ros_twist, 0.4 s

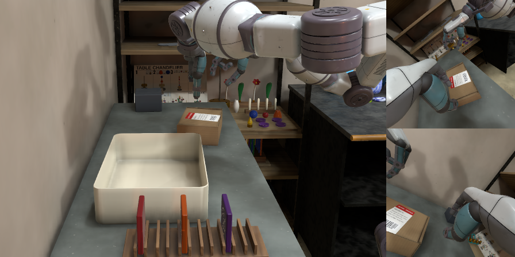R 695 -277 180, 50 -6 -87, 86 -11 50, 27, tips 21 25 153, 22 91 155, 9 55 93. L 764 -11 190, -1 -2 -100, -8 100 -2, 27, tips 22 -25 153, 22 -90 155, 9 -54 93. Base. Camera 650 1313 504, 9 -94 -32, -100 -10 1

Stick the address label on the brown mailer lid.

finished: true
